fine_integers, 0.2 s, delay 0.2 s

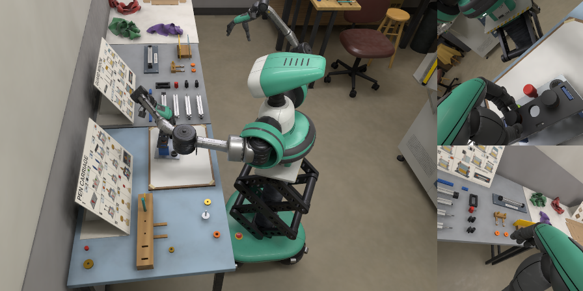R 404 -459 329, 0 1 -100, 100 0 0, 96, tips 15 -12 123, 21 106 124, 4 106 125, -13 107 122, -28 104 102. L 539 119 97, 0 -1 -100, 90 44 0, 17, tips 17 -31 124, 24 -63 125, 6 -63 125, -10 -42 56, -22 -42 51. Base. Camera -90 1158 1286, 22 -64 -73, -92 -38 6
40421,-45861,32882,-22149,-22168,-13,9600,1495,-1204,12306,2111,10566,12424,395,10634,12532,-1255,10669,12162,-2815,10437,10222,53924,11923,9741,16553,26596,-92,1708,1681,-3059,12429,2390,-6265,12518,589,-6270,12528,-988,-4246,5575,-2203,-4193,5069,0,0,0

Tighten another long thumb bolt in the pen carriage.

40384,-45906,32877,-22149,-22167,-25,9600,1492,-1200,12307,2112,10562,12425,393,10631,12533,-1256,10666,12164,-2815,10434,10224,53944,11931,9707,15571,27224,37,1971,1666,-2894,12440,2389,-6363,12517,589,-6369,12528,-998,-4265,5561,-2130,-4111,5137,-7,5,4
